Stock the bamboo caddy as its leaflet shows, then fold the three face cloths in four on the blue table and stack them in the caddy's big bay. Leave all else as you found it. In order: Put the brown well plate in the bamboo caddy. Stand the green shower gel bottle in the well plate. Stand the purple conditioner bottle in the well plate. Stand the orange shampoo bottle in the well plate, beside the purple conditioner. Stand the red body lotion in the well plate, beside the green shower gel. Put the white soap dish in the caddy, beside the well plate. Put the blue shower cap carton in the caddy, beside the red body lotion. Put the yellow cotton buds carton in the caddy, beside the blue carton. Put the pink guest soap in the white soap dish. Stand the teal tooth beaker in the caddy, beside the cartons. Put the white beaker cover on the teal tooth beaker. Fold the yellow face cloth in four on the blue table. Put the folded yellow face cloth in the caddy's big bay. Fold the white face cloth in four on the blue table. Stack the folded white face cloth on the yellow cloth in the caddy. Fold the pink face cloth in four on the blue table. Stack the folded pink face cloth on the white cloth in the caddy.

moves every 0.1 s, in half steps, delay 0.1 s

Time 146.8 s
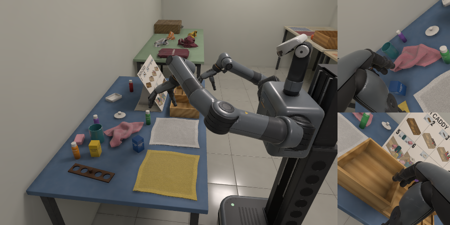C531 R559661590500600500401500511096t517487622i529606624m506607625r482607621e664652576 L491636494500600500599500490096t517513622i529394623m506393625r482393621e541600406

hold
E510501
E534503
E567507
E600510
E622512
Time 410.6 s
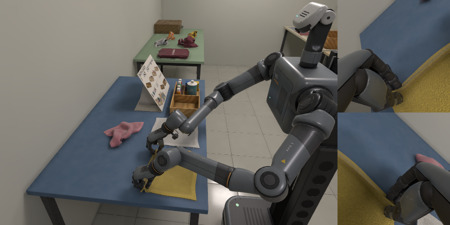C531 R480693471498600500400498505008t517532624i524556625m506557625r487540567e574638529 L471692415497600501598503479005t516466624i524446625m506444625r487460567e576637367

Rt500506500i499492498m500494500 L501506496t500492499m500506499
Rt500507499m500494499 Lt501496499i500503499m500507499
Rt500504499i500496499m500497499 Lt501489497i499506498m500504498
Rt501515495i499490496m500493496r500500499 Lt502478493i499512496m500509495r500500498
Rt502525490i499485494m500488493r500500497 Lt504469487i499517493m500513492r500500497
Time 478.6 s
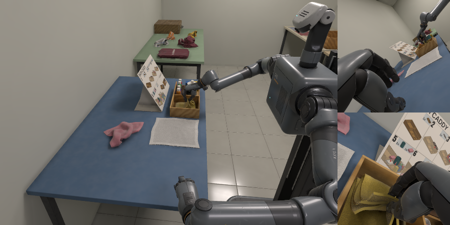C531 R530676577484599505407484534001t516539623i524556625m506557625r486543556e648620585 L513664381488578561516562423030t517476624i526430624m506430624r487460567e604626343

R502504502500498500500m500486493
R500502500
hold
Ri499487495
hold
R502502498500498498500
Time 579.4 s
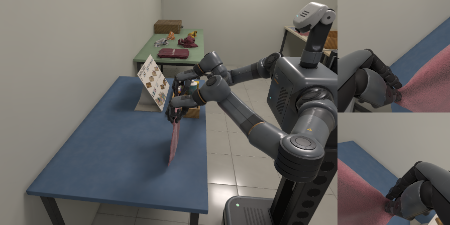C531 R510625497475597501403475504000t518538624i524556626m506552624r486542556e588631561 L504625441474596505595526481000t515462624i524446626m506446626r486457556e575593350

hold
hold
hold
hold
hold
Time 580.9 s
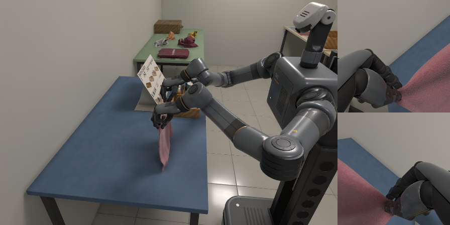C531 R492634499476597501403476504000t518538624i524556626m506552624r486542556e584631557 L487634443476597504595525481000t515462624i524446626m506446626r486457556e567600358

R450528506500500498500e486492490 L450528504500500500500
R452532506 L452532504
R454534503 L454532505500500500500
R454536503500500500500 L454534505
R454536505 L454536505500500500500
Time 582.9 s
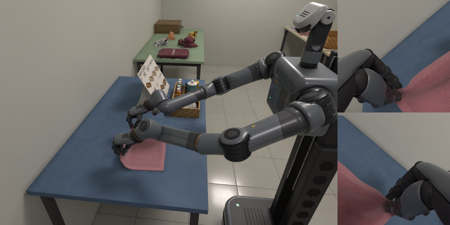C531 R449676504477597501403477504000t518538624i524556626m506552624r486542556e569629529 L442675448476597505595524481000t515462624i524446626m506446626r486457556e553619394

R498504500
L500500500
hold
hold
hold
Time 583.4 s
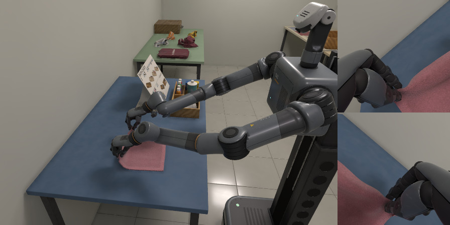C531 R447678504477597501403476504000t518538624i524556626m506552624r486542556e569628527 L441677448476597505595525481000t515462624i524446626m506446626r486457556e553620397

hold
hold
R508490501501498504500 L514492498500498502500
R518478501499496506500 L528482495501496504500e509498454
R533474501499496508500e525520557 L539476492501496506500e515500441
R540472499500496512500 L545476493501496508500e521506442
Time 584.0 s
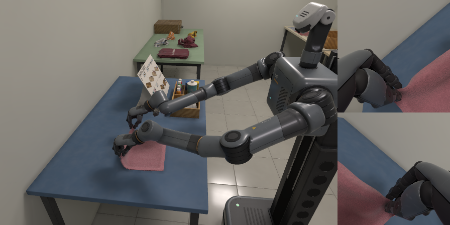C531 R451674504473596501404473502000t518538624i524556626m506552624r486542556e572631535 L446674447473596505595528483000t515462624i524446626m506446626r486457556e554620388

R549482500500496514500 L552482494502496510500e525512443
R551490500500498514500 L554488495504498512500e530516446
R551496500500500514500 L554496495504500513500e533522452
R551500500498502514500 L554500495503500516500e534524458
R549512500498502514500 L554510495503500516500
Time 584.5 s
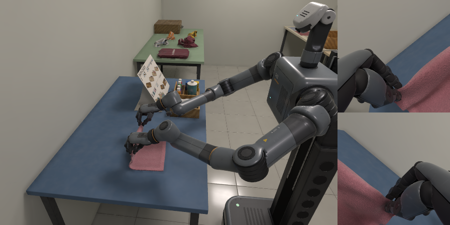C531 R463671503461592501408461500000t518538624i524556626m506552624r486542556e582638545 L459671446462592506591538485000t515462624i524446626m506446626r486457556e561623377

R547520500501500516500 L552518496503500516500
R545526501501500516500 L548526496503500516500
R543530501500500514500 L546532497503500516500
R538534500500500514500 L544538497503500516500
R536534500500500514500 L540540497502500514500e535532490
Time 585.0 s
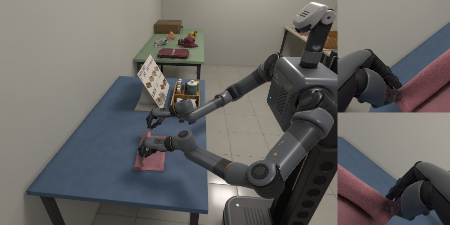C531 R475677503449586500414449500000t518538624i524556626m506552624r486542556e596649549 L472676445449586508584552486000t515462624i524446626m506446626r486457556e572633369

R530532499500500512500 L532536497502500512500
R522528498500500510500 L524530498502500510500
R512518500 L514520500501500506500
hold
hold
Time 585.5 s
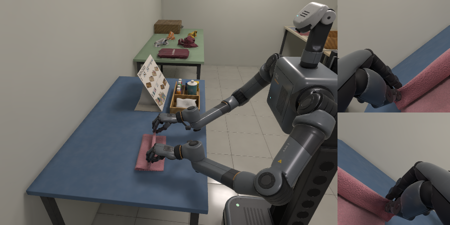C531 R481683502442581500419442500000t518538624i524556626m506552625r486542556e606656547 L478683445441580510579559487000t515462624i524446626m506446626r486457556e579640368

hold
hold
L500498498
R500498502
L500498498
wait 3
Rt502527488i499483493m500490494r500500501 Lt505473488i499515493m500513492r500500501
R498498500t500510495i500496497m500502498r500499504 L498498500t503490495i500501498m500501496r500501504
R496496501t499491499i501510500m500514500r500500507 Lt502510499i501488499m500486499r500503507
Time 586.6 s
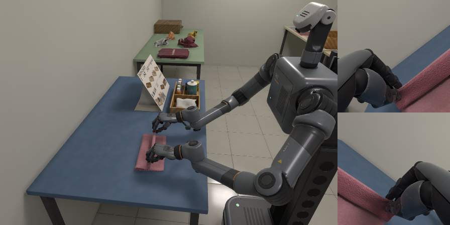C531 R481683502442581500419442500000t518538624i524556626m506552625r486542557e606656547 L478683445442581510580559487000t515462624i524446626m506446626r486457556e579639368

R494496501t499483500i501514500m500517500r500498508 L496496501t502517500i502484499m500486499r500501506
R494496501t499481500i501515499m500517500r500499506 L494496501t501519501i502484499m500484500r500500506
R496496499t500489500m500509500 L494494501t500511500i501491500m500492500r500500504
R496496499t500497500i500503499m500503500 L496496501t500503500i500498500m500497500
R496496499 L496496501
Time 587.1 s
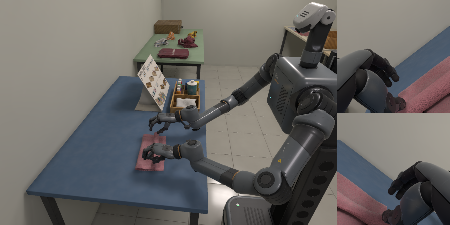C531 R479683503442581500419442500034t517521623i526571625m506573624r487541566e604655547 L477682445442581510580559487034t517479624i526428624m506428624r487459566e578639368

R496496501m500499500 L496496501
R496496501 L496496501
hold
L498498502
R500500498
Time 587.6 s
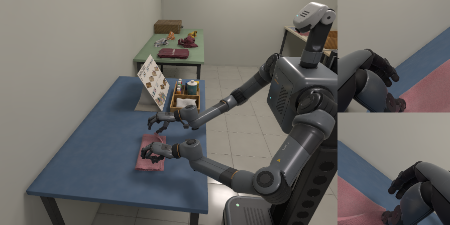C531 R478682503442581500419442500034t517522624i526572625m506572624r487541566e603655547 L476681445442581510580559487034t517479624i526428625m506428624r487460566e577639368

hold
hold
hold
R508496501 L508490501499506496500
R518494499 L518480501499514492500
R526494498500500498500 L522478500496520488500
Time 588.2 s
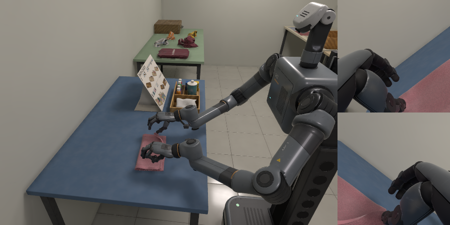C531 R479681502442581500419442500034t517522624i526572625m506572624r487541566e604655547 L476681446443581510580558486034t517479624i526429625m506428624r487460566e577638368

R528492497e513498518 L521480503493524485500
R530490497501500496500 L517482503491528483500
R534488496501500492500 L515486504491530483500e479432473
R536482496500500490500 L515486504491530483500
R536478496500500488500 L515486504491528483500
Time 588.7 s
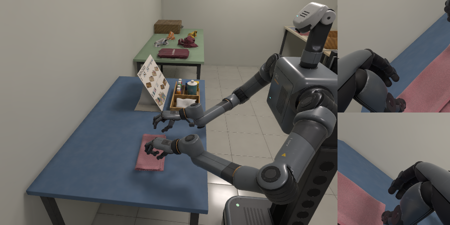C531 R487679502445583500417445500034t517522624i526572625m506572624r487541566e608654552 L482676446457589517581546463034t517478624i526429625m506428624r487460566e575625359

R536476496500500486500 L515490504491528481500
R536478496499500484500 L513492504491528481500
R536478494499500484500 L511494504489530484500
R536480496501500484500 L513498504490530486500
R538480496501498484500e497484519 L515498506488530488500
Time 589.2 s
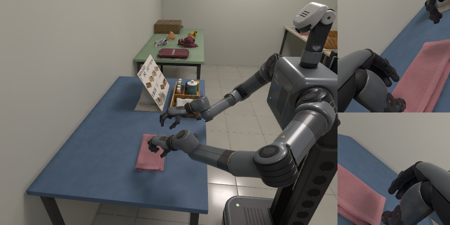C531 R497673500456590500410456501034t517522624i526572625m506572624r487541566e610652557 L486674448477596517574529439034t517478624i526429625m506428624r487460566e567605358

R540482496499498484500e497484519 L515498506486530488500
R540482496499498484500 L515498506486530490500
R538484496501498484500 L515500506484530490500
R536484494501500484500 L515502506484530490500
R534486496499500484500 L511500502485528492500
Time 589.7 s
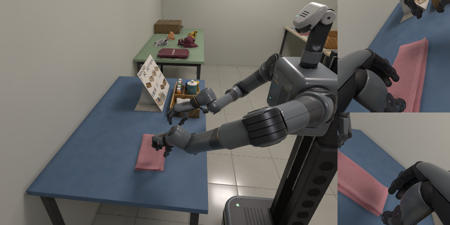C531 R508669499469595500405469499034t517522624i526572625m506572624r487541566e610649561 L491674449491599510555514417034t517478624i526429625m506428624r487460566e558580370

R530488497500498486500 L510502500485528492500
R528490497500498488500 L511502502487526492500e485466569
R524492498500500490500 L511504502489522492500e490492538
R520494497501500492500 L510506500491518493500e493504519
R512496496 L506504499495510495500e495506509
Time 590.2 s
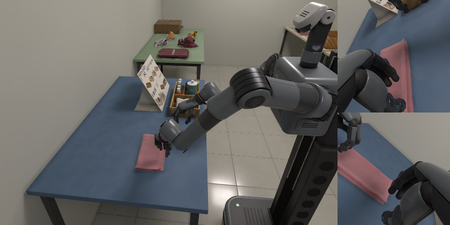C531 R516666498481598500402481499034t517522624i526572625m506572624r487541566e610647562 L494675449499600499533500406034t517478624i526429625m506428624r487460566e553566389

hold
R500500500500500498500
hold
hold
B501500498
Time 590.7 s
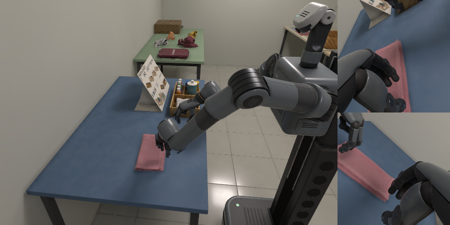C531 R518665498483599500401483499034t517522624i526572625m506572624r487541566e609647562 L495675449501600497529497404034t517478624i526429625m506428624r487460566e553567390

B505500489
B514500472
R499502504 L497502505 B523499454
B529498440
R496504507 L496504507 B532498436
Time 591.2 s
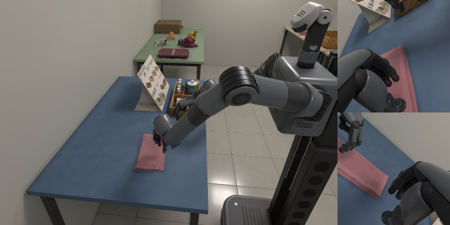C531 R516665507483599501402483506034t517522624i526572625m506572624r487541566e611647566 L490675460500600498522498403034t517478624i526429625m506428624r487460566e543567398

R499500504 B530498441
B525499452
B516499469
R504496494 L502496495501500502500 B507500488
L503498492
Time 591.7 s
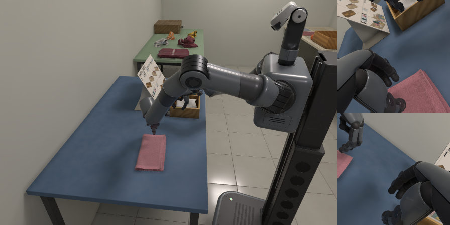C531 R513666536484599504404484525034t517522624i526572625m506572624r487541566e619647574 L478676495500600497503497400034t517478624i526429625m506428624r487460566e519567423

R502496495
L501498497
R498502501
hold
hold
